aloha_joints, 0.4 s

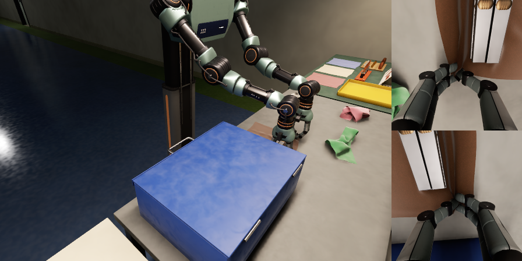R joints 36 -13 43 -9 -77 9, 590 -100 841, 4 3 -100, 100 0 4, 0, tips 0 -5 146, 12 5 147, -12 5 147. L joints 35 -12 44 -8 -78 9, 588 107 841, 3 -4 -100, -100 0 -3, 0, tips 0 7 146, 12 -3 146, -12 -2 147. Torso joints 848. Base. Camera 832 -922 1458, -56 64 -54, 75 66 0
[0.615, -0.218, 0.775, -0.148, -1.364, 0.149, 0.00, 0.000, 0.007, 0.146, 0.012, -0.003, 0.146, -0.012, -0.002, 0.147, 0.623, -0.230, 0.757, -0.164, -1.349, 0.165, 0.00, 0.000, -0.005, 0.146, 0.012, 0.005, 0.147, -0.012, 0.005, 0.147, 0.848, 0.000, 0.000, 0.000]

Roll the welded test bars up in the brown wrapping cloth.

[0.543, -0.203, 0.932, -0.079, -1.408, 0.100, 0.00, 0.000, -0.017, 0.132, 0.012, 0.013, 0.138, -0.012, 0.017, 0.136, 0.548, -0.218, 0.916, -0.104, -1.392, 0.118, 0.00, 0.000, 0.019, 0.131, 0.012, -0.014, 0.137, -0.012, -0.014, 0.137, 0.848, 0.000, 0.000, 0.000]
